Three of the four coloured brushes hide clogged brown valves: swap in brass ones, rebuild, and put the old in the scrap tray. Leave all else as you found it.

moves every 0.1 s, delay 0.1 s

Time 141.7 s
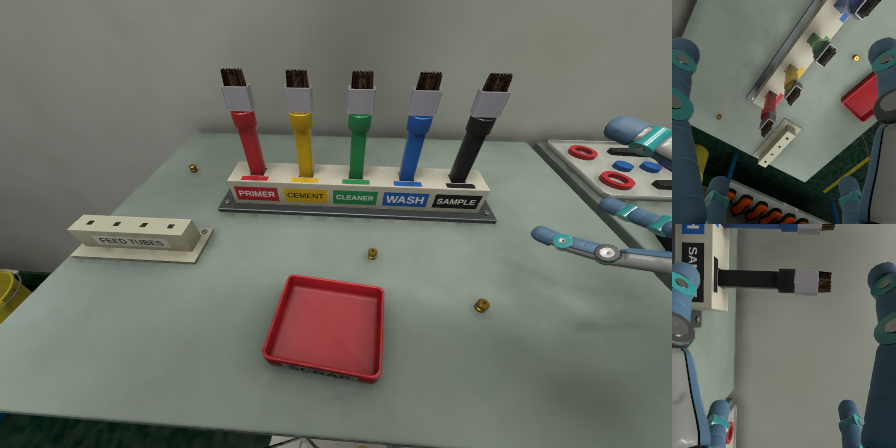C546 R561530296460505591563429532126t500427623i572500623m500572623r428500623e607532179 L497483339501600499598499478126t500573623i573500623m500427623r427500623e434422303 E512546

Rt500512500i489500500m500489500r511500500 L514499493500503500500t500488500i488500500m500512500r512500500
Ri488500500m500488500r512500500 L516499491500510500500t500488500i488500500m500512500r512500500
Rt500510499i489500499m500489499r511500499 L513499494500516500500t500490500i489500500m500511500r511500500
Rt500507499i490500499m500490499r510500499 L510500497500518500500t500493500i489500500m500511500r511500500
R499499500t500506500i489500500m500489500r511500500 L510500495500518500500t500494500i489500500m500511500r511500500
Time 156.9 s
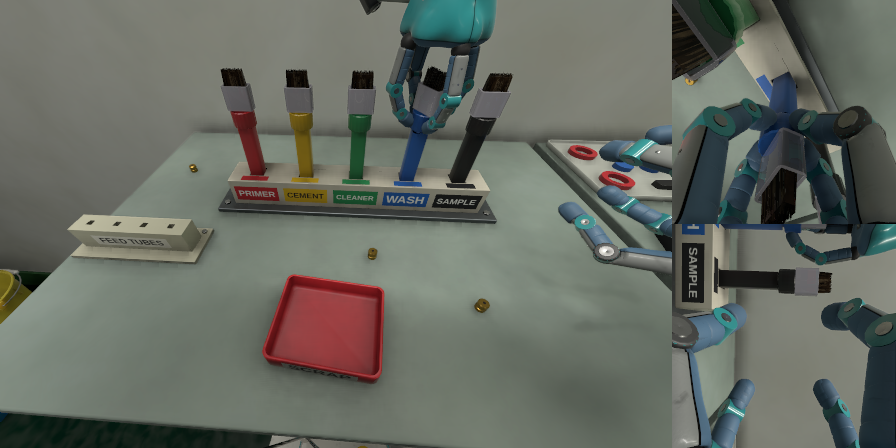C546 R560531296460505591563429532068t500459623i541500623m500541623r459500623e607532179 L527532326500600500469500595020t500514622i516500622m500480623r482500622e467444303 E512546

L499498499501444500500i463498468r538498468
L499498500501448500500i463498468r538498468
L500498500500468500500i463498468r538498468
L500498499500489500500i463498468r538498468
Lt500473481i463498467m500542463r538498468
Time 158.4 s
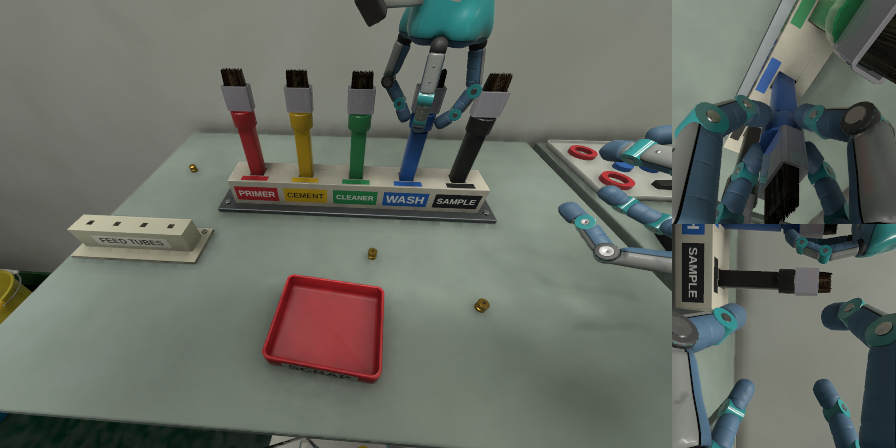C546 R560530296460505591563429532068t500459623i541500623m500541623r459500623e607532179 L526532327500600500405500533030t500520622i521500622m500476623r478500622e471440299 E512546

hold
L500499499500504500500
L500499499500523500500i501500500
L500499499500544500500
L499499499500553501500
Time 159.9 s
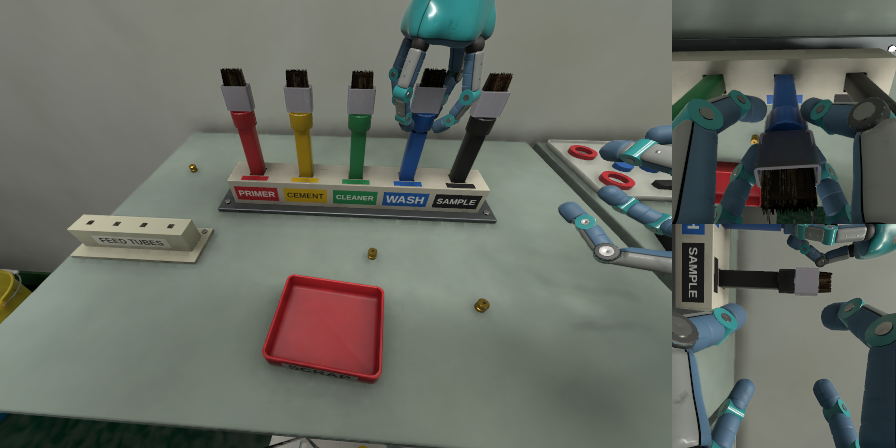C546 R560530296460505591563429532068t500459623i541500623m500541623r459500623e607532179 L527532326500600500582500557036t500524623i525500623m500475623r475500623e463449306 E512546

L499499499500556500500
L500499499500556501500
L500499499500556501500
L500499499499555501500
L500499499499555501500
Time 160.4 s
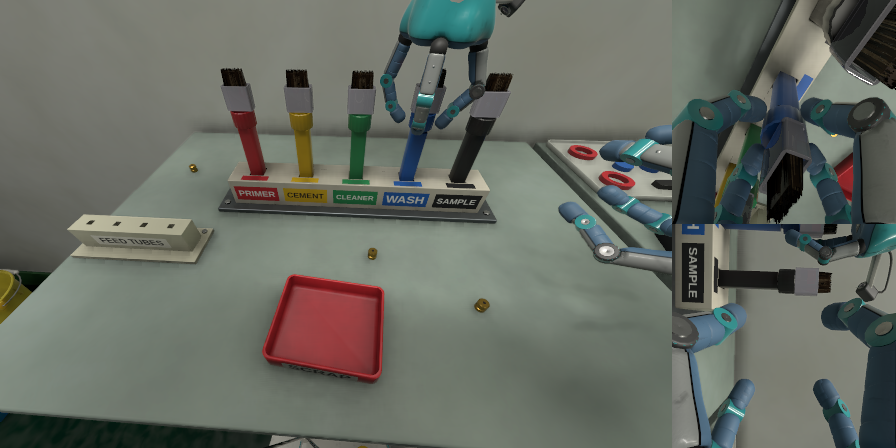C546 R560530296460505591563429532068t500459623i541500623m500541623r459500623e607532179 L527532326500600501590500456036t500524623i525500623m500475623r475500623e461454308 E512546

L500499499499556500500
L500498499499556500500e499502501
L500499500500555500500
L500499500500555500500
L499499499499555501500
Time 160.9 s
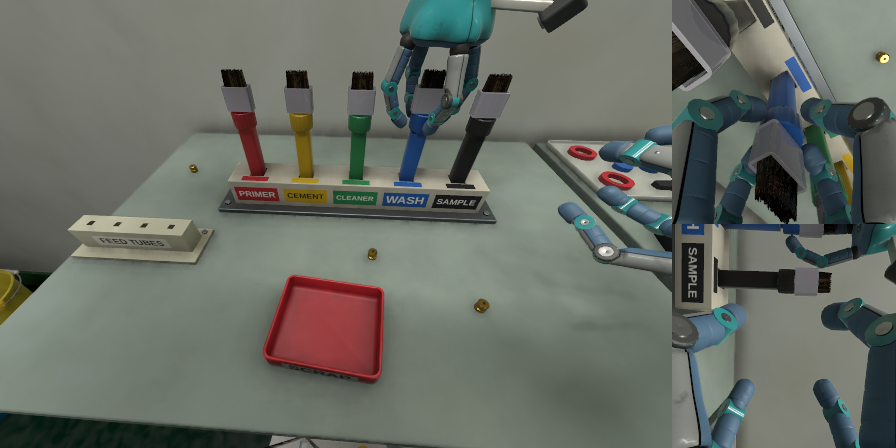C546 R560531296460505592563429532068t500459623i541500623m500541623r459500623e607532179 L527532326500600500508500400036t500524623i525500623m500475623r475500623e459457309 E512546

L500498499499552501500
L500499499500533500500
hold
L500498500500502500500
hold
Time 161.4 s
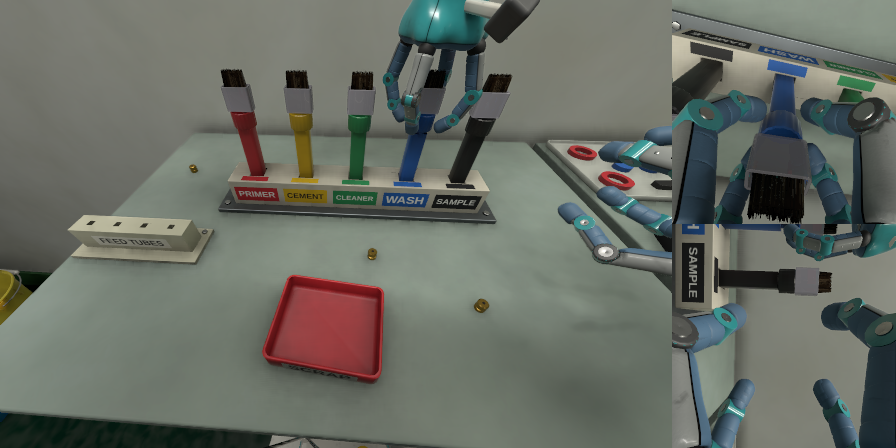C546 R560531296460505591563429532068t500459623i541500623m500541623r459500623e607532179 L526532326500600500442500419036t500524623i525500623m500475623r475500623e458459310 E512546

hold
L500499499500499500500t500497500i497500500m500504500r504500500
L499499500500498500500t500496500i496500500m500505500r505500500
L499499500500497500500m500505500
L499499500500493500500t500496500i496500500m500505500r505500500
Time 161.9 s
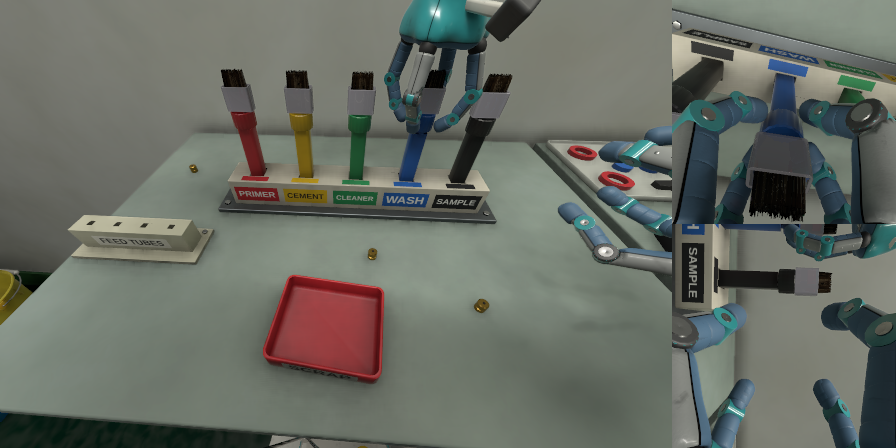C546 R560531296460505591563429532068t500459623i541500623m500541623r459500623e607532179 L527532327500600500442500418031t500522623i523500623m500477623r478500623e459459309 E512546

L500499500501475500500t500496500i496500500m500505500r505500500
L500499500501455500500t500496500i496500500m500505500r505500500
L500499499500446500500t500495498i492500497m500509496r509500496
L500499499501445499500t500483490i475500485m500525484r525500484
L500499499501444499500t500473481i463500471m500538469r537500469e504491498
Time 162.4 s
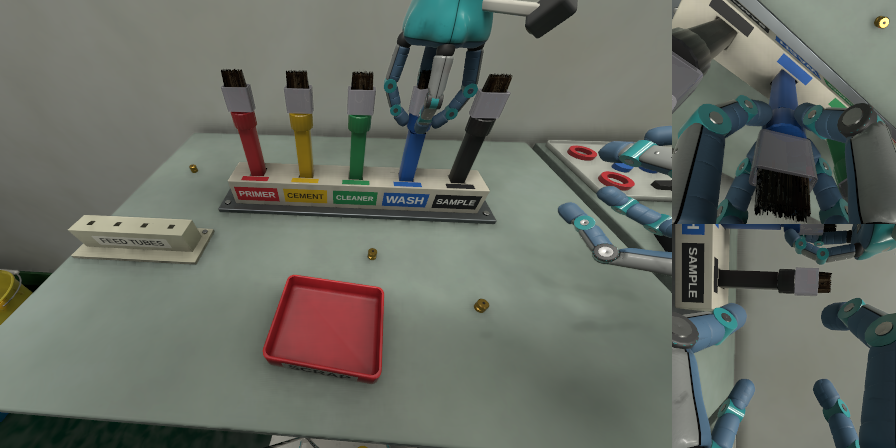C546 R560531296460505591563429532068t500459623i541500623m500541623r459500623e607532179 L526532327500600500496500400024t500519623i520500623m500481624r482500624e459458309 E512546

L500498499501445499500t500471478i461500466m500540465r539500465
L500498499501444499500t500472479i462500467m500539466r538500466
L500498500500444499500t500473480i462500468r538500467
L500498500500444499500
L500498499501445500500
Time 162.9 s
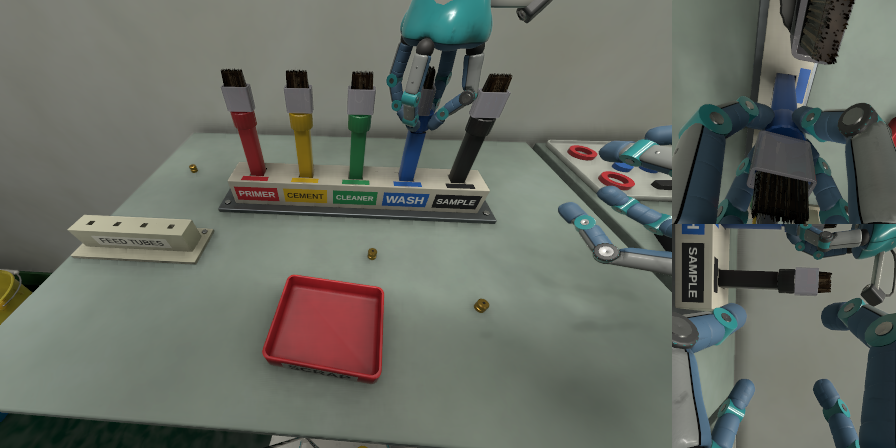C546 R560531296460505592563429532068t500459623i541500623m500541623r459500623e607532179 L526533327500600500585500447020t500516622i518500622m500483622r484500622e461454308 E512546

L500498499501445500500
L500498500501445499500
L500498500501444499500
L500498499501445500500e505490495
L500498499501444500500
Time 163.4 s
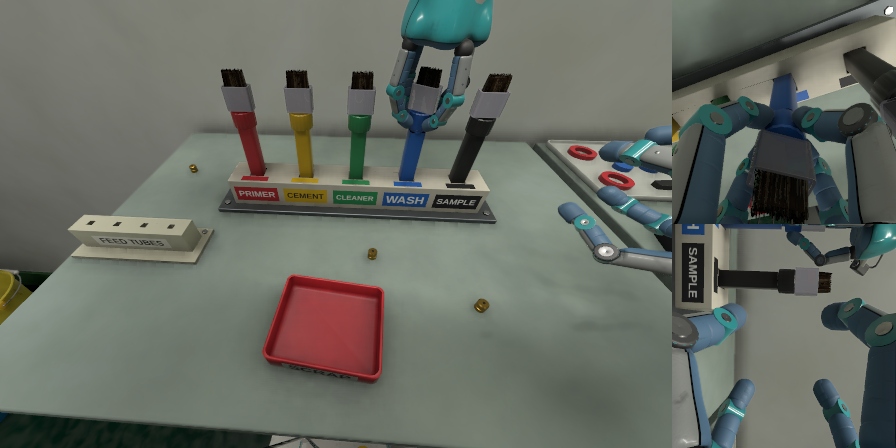C546 R560531296460505591563429532068t500459623i541500623m500541623r459500623e607532179 L527532327500600500589500546020t500517622i518500622m500483622r484500622e462451307 E512546

L500498500501443499500
L499498500501444499500
L499498500500445499500
L500498499500444500500
L500498499501444500500e511490492
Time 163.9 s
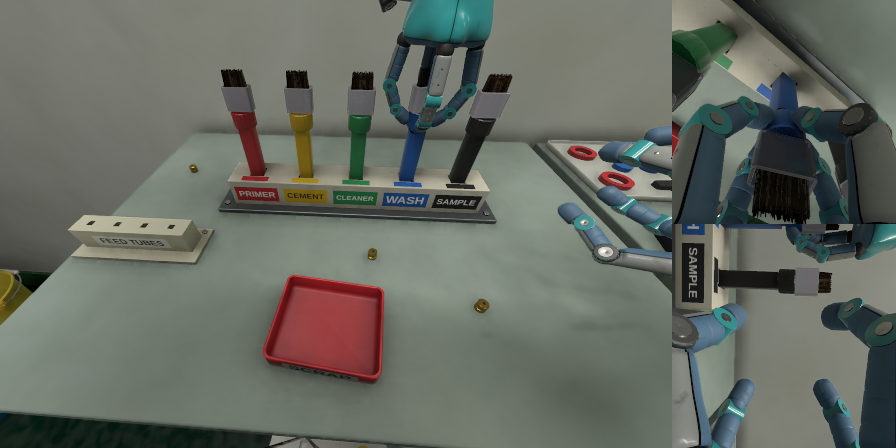C546 R560531296460505591563429532068t500459623i541500623m500541623r459500623e607532179 L526532327500600500506500600020t500517622i518500622m500483622r484500622e465446305 E512546

L500498500501445500500
L499498500501444500500
L499498499501445500500
L500498499501448499500
L500498499500467500500
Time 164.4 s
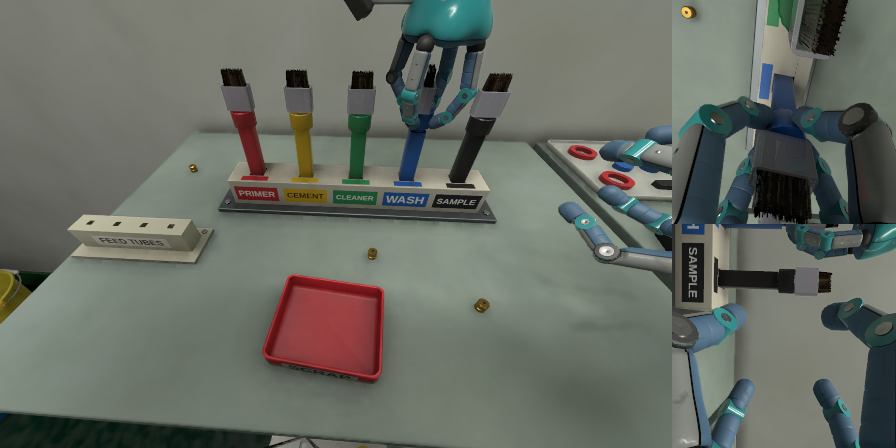C546 R560530296460505592563429532068t500459623i541500623m500541623r459500623e607532179 L526532327500600500416500555020t500517622i518500622m500483622r484500622e470441301 E512546

L500498499500488500500
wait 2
Lt500478486i469500478m500532477r531500478
Lt500492496i488500494m500513494r512500494
Lt500501500i501500500m500499500r499500500
Lt500502500i502500500m500498500r498500500
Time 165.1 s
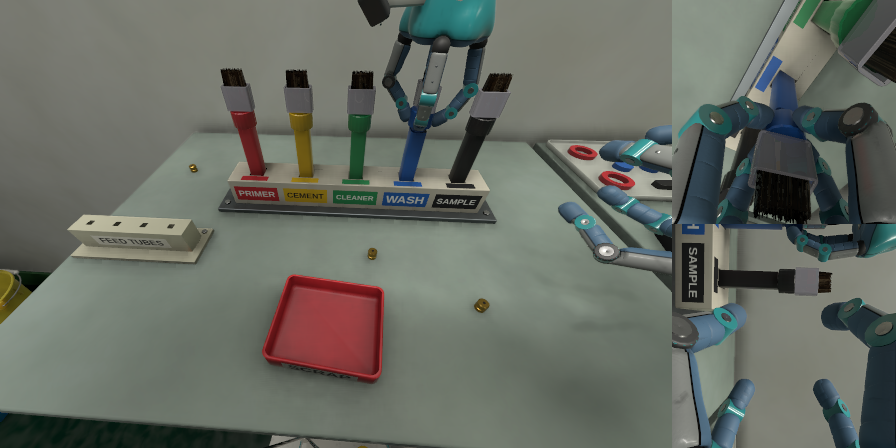C546 R560531296460505591563429532068t500459623i541500623m500541623r459500623e607532179 L527532327500600500404500528021t500517622i518500622m500482622r483500622e471440299 E512546

Lt500503500i503500500m500497500r498500500
Lt500503500m500498500r498500500
Li502500500m500498500
Lt500501500m500497500r497500500
L500498500500504500500t500502500i502500500r497500500
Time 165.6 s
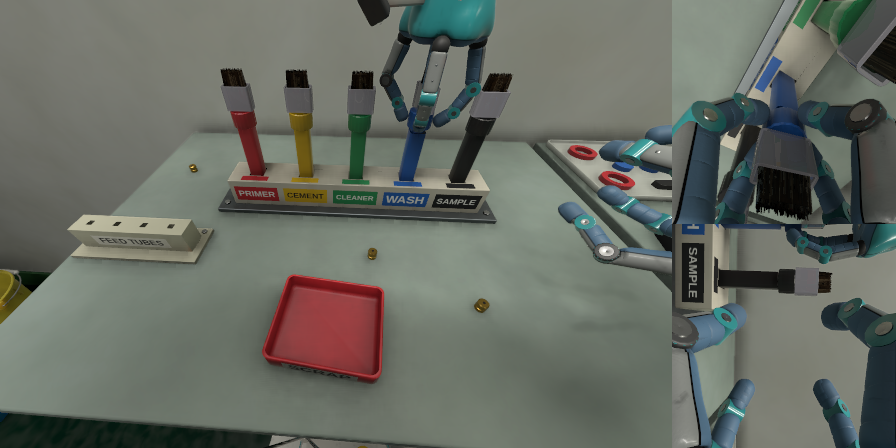C546 R560531296460505591563429532068t500459623i541500623m500541623r459500623e607532179 L526532327500600500404500528030t500522622i522500622m500478623r480500623e471440299 E512546

L500499500500523500500r497500500
L499499499500544501500t500502501i502500501
L499499499499554501500m500499501r498500501
L500499499499555500500t500501501
L500499500499556500500m500499500
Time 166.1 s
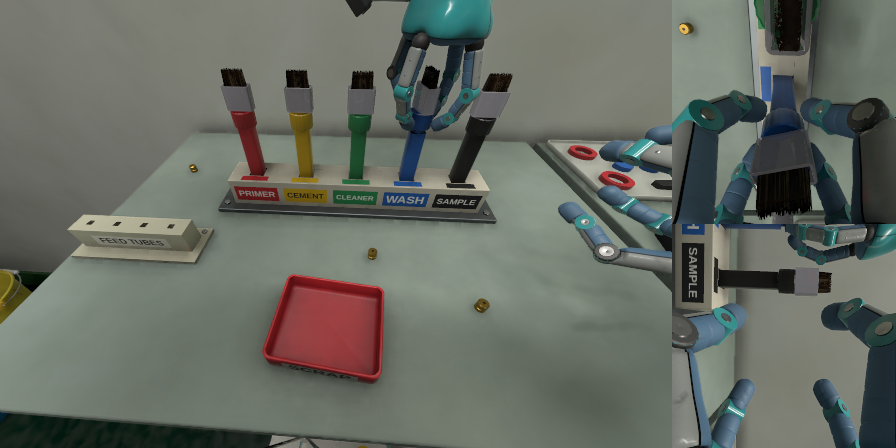C546 R560531296460505591563429532068t500459623i541500623m500541623r459500623e607532179 L526532327500600500441500581035t500524623i525500623m500476623r476500623e468442302 E512546

L500499499500556501500
L500499499500556500500
L500499499499555500500
L500499500500556501500
L500499500500556500500
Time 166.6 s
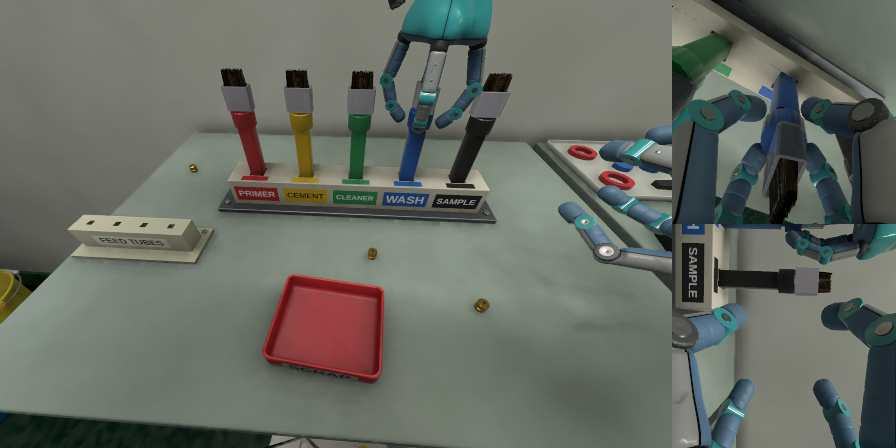C546 R560531296460505591563429532068t500459623i541500623m500541623r459500623e607532179 L526532327500600500539500592035t500524623i525500623m500475623r475500624e464447305 E512546

L500498499499556500500
L499499499499556501500e497505502
L500499499500556501500
L501499499500556500500
L500499499499556500500
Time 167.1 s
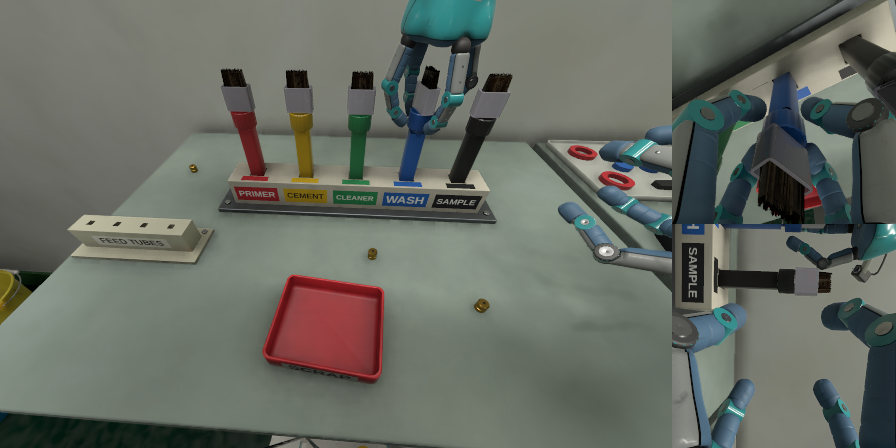C546 R560531296460505591563429532068t500459623i541500623m500541623r459500623e607532179 L527532327500600500599500512035t500524623i525500623m500475623r475500624e462451307 E512546

L499499499499555501500
L500499499500555501500
L500498500500555500500
L499499500499556500500
L499499499499556501500
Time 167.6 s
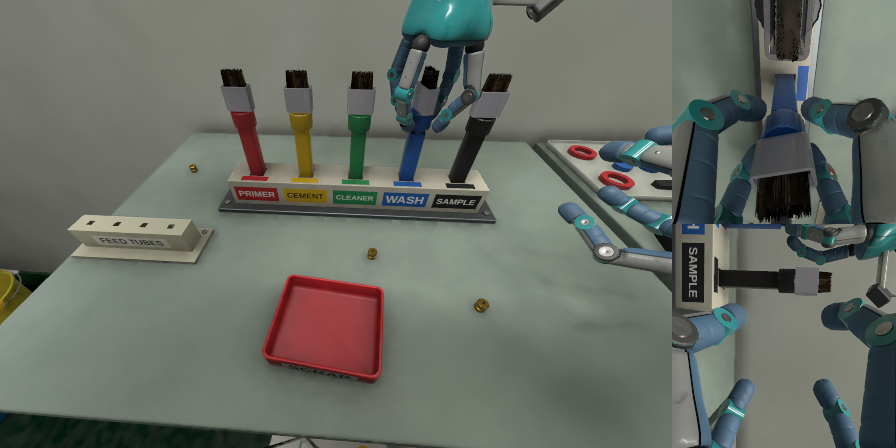C546 R560531296460505591563429532068t500459623i541500623m500541623r459500623e607532179 L526532327500600500561500421035t500524623i525500623m500475623r475500624e460455309 E512546

L500499499499556501500
L501498499500552500500
L500499500500532500500
L499499500500512500500
L500499499
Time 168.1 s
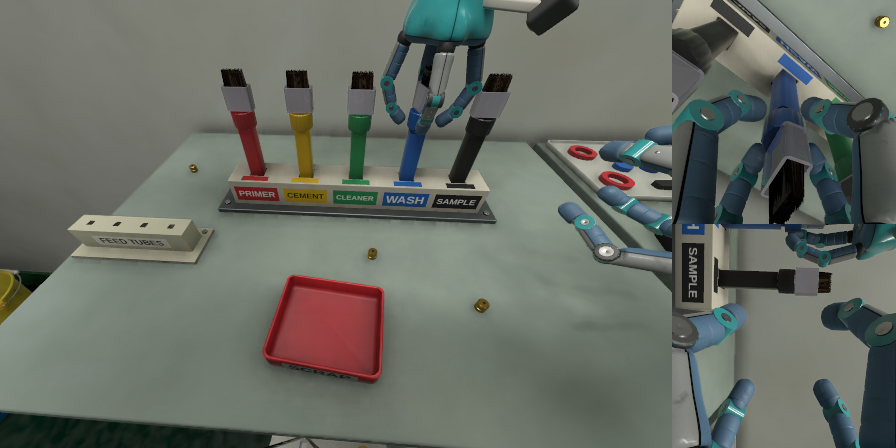C546 R560531296460505591563429532068t500459623i541500623m500541623r459500623e607532179 L526532327500600500484500401035t500524623i525500623m500475623r475500624e459458309 E512546

hold
Lt500495500i495500500m500504500r505500500
L500499499500499500500r506500500
L500499499500498500500t500494500i494500500m500504501r506500500
L500499500500497500500t500494500i494500500m500505501r506500500
L500498500500493500500t500494500i494500500m500505500
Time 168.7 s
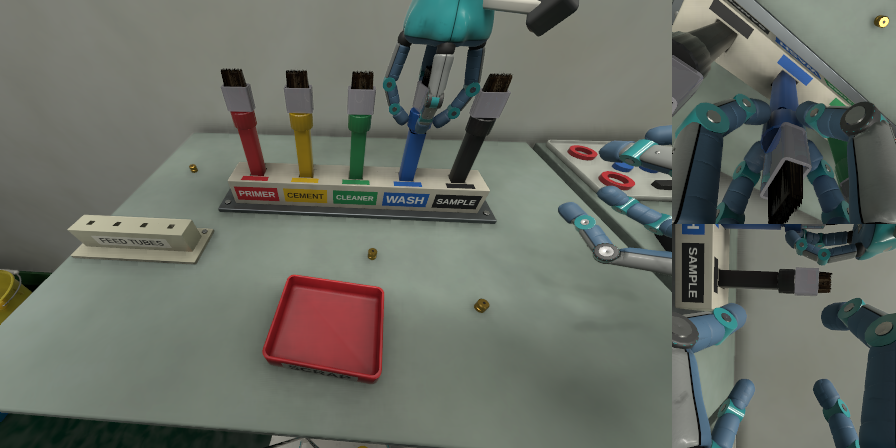C546 R560531296460505591563429532068t500459623i541500623m500541623r459500623e607532179 L527532327500600500485500401028t500520623i521500623m500479623r480500624e459458309 E512546

L499498499500474500500t500500499i499500499m500506499r501500499e501495499
L499499499501455500500t500492496i489500495m500511495r512500494
L500499500501446500500t500480488i472500482m500528483r529500482
L500498500501444499500t500470479i460500468m500539468r540500467
L500498499501445499500t500469477i458500464m500541464r542500464
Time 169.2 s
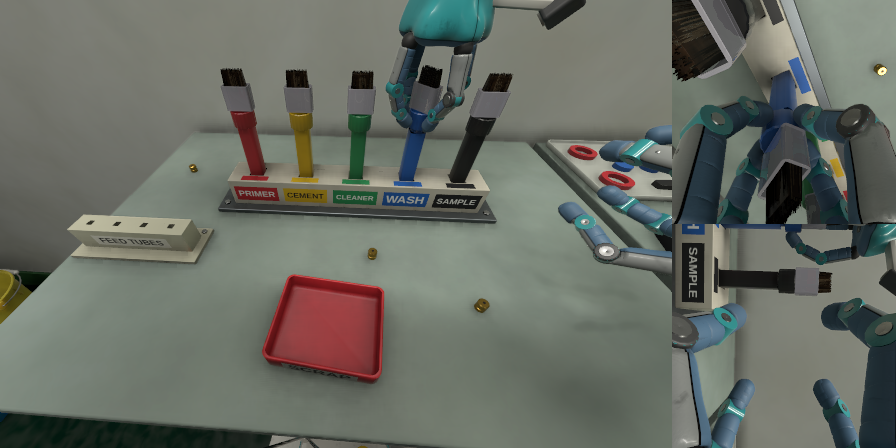C546 R560531296460505591563429532068t500459623i541500623m500541623r459500623e607532179 L526532327499600500541500409022t500517623i518500623m500482623r482500623e460456309 E512546

L500498499501444499500m500541463e504490497
L500498499500444499500t500472479m500542463
L500498499500444499500i460500465
L500498500501444500500
L500498500501444500500
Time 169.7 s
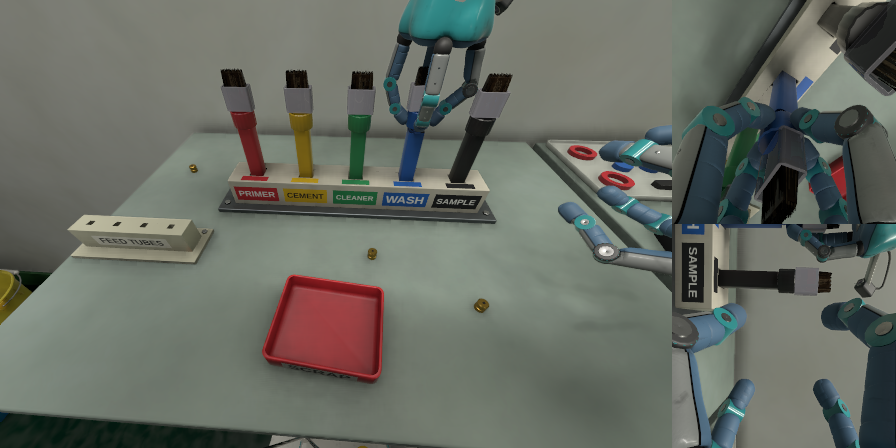C546 R560531296460505591563429532068t500459623i541500623m500541623r459500623e607532179 L526532327500600500599500489020t500515622i517500623m500481623r483500623e461452308 E512546

L500498499501444499500
L500498499501444499500
L500498500501444499500
L500498500501445500500e508490494
L500498500501444500500
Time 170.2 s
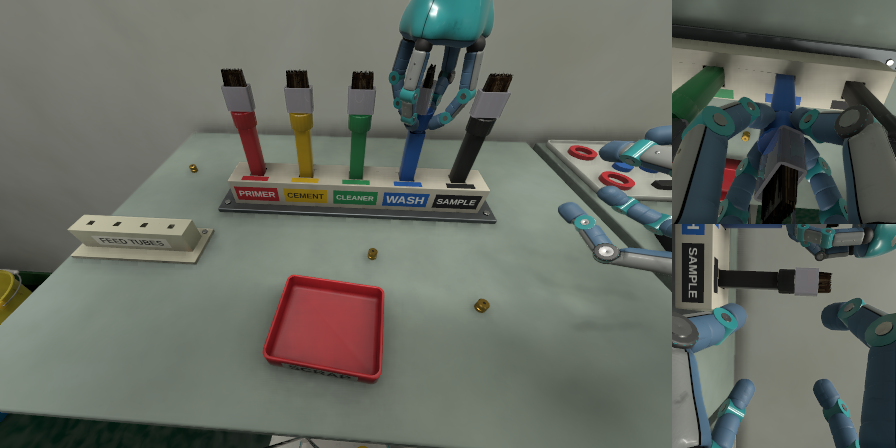C546 R560531296460505591563429532068t500459623i541500623m500541623r459500623e607532179 L526532327500600500559500580020t500515622i517500623m500481623r483500623e463449306 E512546

L500498500501444499500
L500498500501444499500
L499498499501444500500
L500498499501444500500
L500498500501444499500
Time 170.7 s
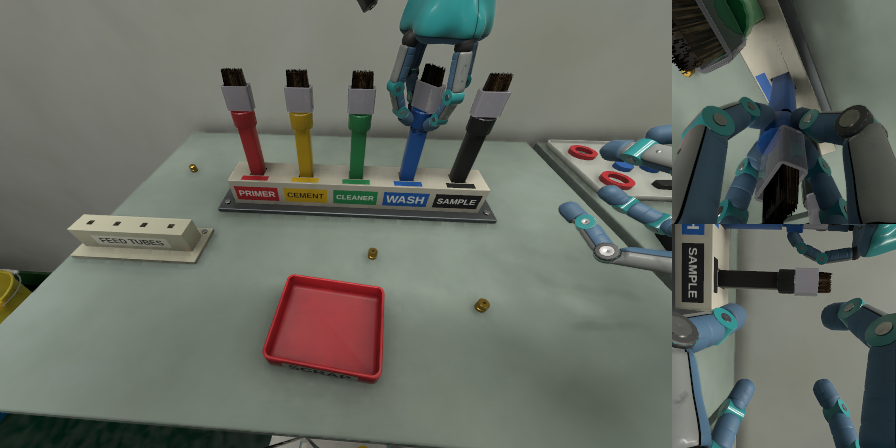C546 R560530296460505592563429532068t500459623i541500623m500541623r459500623e607532179 L527532327500600500460500592020t500515622i517500623m500481623r483500623e467444303 E512546

L499498500501445499500
L499498499501447500500
L500498499500458500500
L500497500500472500500
L499495500500485500500t500472480i460499465r540499466
